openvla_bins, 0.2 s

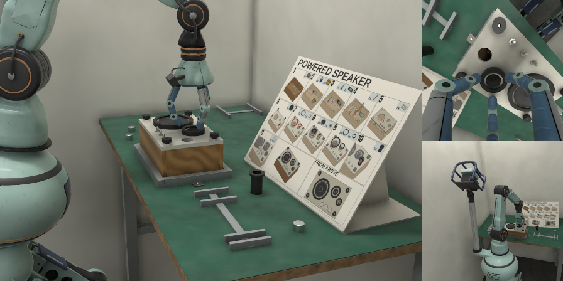R -42 -50 1253, -1 95 32, -49 -29 82, 50, tips 0 -32 146, 29 16 147, -29 17 147. Base. Camera 481, 0 -95 -32

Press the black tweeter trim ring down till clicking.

144 124 110 128 143 133 95 128 128 128 126 127 128 130 127 128 128 128 128
